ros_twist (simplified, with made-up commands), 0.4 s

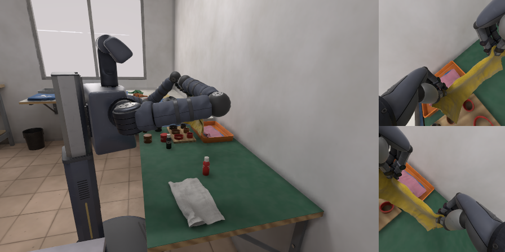R 515 -50 214, 5 3 -100, 99 -12 5, 0, tips 16 40 125, 22 53 126, 3 46 125, -13 47 122, -28 49 109. L 564 118 216, 4 -5 -100, -92 39 -6, 0, tips 14 -44 124, 23 -52 126, 2 -50 126, -13 -47 122, -28 -49 109. Base. Camera -113 -931 522, 50 80 -33, 85 -52 3

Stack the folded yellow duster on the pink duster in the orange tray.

right_twist: {linear: {x: 0.078, y: 0.148, z: -0.015}, angular: {x: -0.01, y: 0.02, z: 0.07}}
right_gripper: {position: 0.000}
right_thumb: {thumb_x: 0.000, thumb_y: 0.000, thumb_z: 0.000}
right_index: {index_x: 0.000, index_y: 0.000, index_z: 0.000}
right_middle: {middle_x: 0.000, middle_y: 0.000, middle_z: 0.000}
right_ring: {ring_x: 0.000, ring_y: 0.000, ring_z: 0.000}
right_little: {little_x: 0.000, little_y: 0.000, little_z: 0.000}
left_twist: {linear: {x: 0.076, y: 0.145, z: -0.015}, angular: {x: -0.01, y: 0.00, z: 0.07}}
left_gripper: {position: 0.000}
left_thumb: {thumb_x: 0.000, thumb_y: 0.000, thumb_z: 0.000}
left_index: {index_x: 0.000, index_y: 0.000, index_z: 0.000}
left_middle: {middle_x: 0.000, middle_y: 0.000, middle_z: 0.000}
left_ring: {ring_x: 0.000, ring_y: 0.000, ring_z: 0.000}
left_little: {little_x: 0.000, little_y: 0.000, little_z: 0.000}
cmd_vel: {linear: {x: 0.000, y: 0.000}, angular: {z: 0.000}}
